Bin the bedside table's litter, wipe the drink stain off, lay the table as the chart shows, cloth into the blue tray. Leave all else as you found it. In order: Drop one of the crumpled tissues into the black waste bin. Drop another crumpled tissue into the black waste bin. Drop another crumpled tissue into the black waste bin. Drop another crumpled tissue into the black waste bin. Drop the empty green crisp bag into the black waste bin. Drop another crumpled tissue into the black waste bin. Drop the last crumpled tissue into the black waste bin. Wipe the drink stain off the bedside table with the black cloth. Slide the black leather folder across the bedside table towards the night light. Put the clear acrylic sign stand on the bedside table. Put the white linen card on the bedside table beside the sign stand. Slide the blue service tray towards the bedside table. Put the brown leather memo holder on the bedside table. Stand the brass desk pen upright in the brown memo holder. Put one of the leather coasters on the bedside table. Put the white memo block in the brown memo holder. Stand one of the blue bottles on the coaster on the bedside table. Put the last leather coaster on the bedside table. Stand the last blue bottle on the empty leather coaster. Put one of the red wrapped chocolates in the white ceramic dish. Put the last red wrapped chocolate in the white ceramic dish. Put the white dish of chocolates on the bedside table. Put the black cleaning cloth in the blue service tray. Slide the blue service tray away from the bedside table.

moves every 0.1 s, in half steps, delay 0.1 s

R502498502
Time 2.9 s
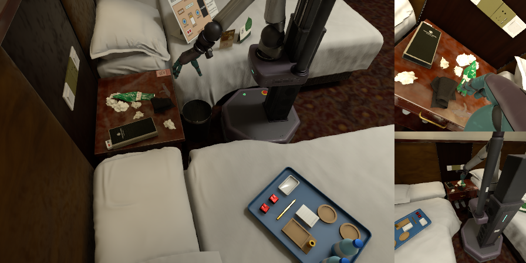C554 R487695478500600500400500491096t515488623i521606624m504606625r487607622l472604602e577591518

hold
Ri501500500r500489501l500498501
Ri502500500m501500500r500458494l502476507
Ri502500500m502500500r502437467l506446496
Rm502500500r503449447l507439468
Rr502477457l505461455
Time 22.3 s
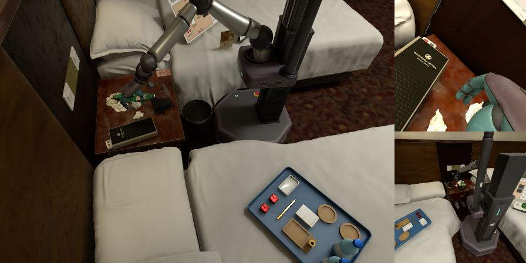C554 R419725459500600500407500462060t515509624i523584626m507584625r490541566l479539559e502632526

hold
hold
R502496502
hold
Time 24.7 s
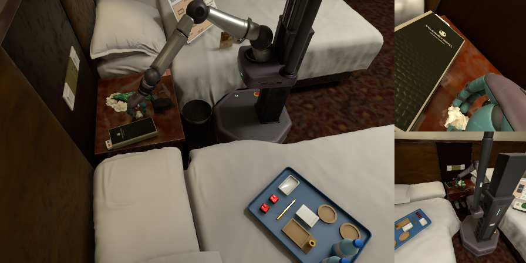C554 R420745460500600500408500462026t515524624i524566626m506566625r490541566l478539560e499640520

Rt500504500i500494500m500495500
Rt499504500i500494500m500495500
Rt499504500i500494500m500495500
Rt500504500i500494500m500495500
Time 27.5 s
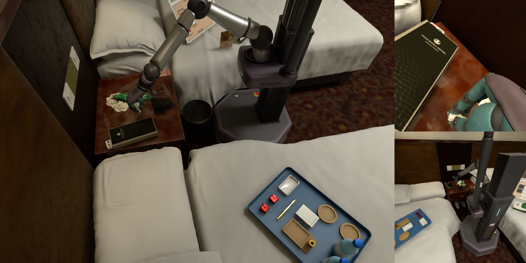C554 R421735461499600500408500462000t515538625i523548625m508549626r490542557l478541552e501635524

R589456586
R599476598
R603490601r500501500
R603502601498502498500
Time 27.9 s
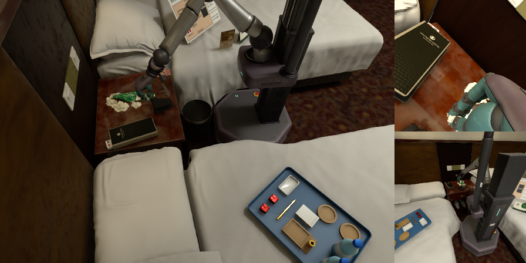C554 R434725474499600500408499462000t515538625i523548625m508549626r490542556l478542551e512619531

R593512589e565440490
R575518567500502498500e548456460
R556520547500502498500e540468420
R546518537500502498500e533478402
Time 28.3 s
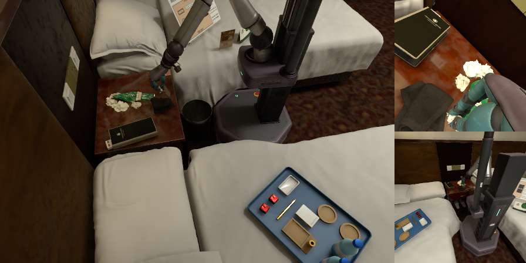C554 R449726489499600500407499462000t515538625i523548625m508549626r490543556l478542551e524608530

R540516536
R545520541500504500500
R558536556500506500500
R576554570500506500500
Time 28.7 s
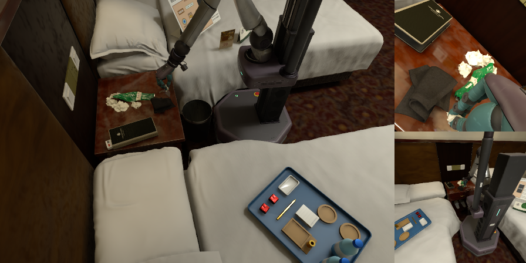C554 R456730495500600500407500463000t515538625i523548625m508549626r490543556l478542551e529605516

R585568579500508500500
R586576582502508500500
R585582579502510500500
R583588575502510500500
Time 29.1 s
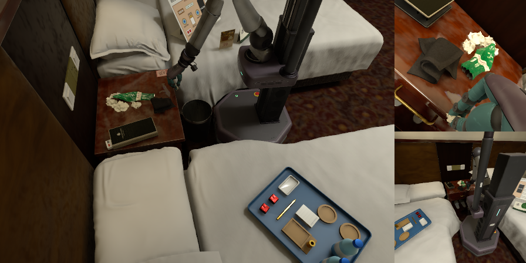C554 R469740507500600499406500467000t515538625i523548625m508549626r490543556l478542551e527608506

R582592573500510500500
R580596570500510500500
R577598568500510500500
R573602565500510500500
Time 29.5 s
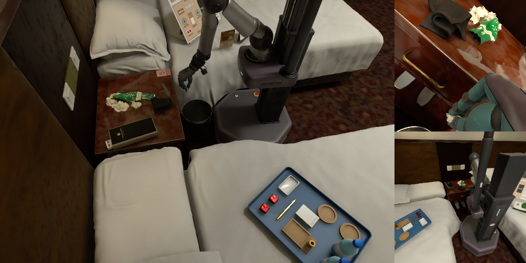C554 R482755519500600500404500473000t515538625i523548625m508549626r490543556l478542551e515621502

R568606558500508500500e413642516
R560608550500506500500e424652522
R549612542500506500500e437652522
R539614532
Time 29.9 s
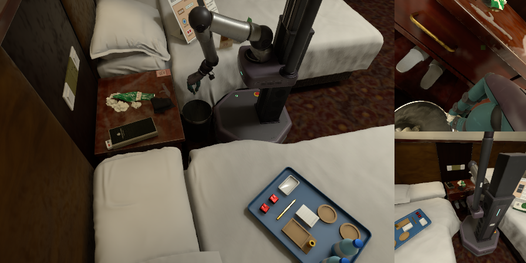C554 R493772529500600500403500477000t515538625i523548625m508549626r490543556l478542551e500643505

R526616521
R516616513500502500500
R507616505
R504610503
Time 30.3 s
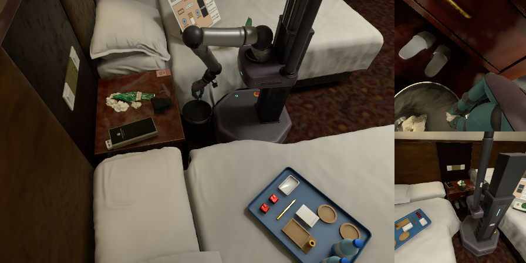C554 R499792533501600500402501479000t515538625i523548625m508549626r490543556l478542551e493666509

R502594500e499592504
R502570500t502520493i498492497m497491495e504572503
R500542500t501510495i500500499m498499497r500499502l500499501
Rt500496499i501512501m499512500r500499503l501498505
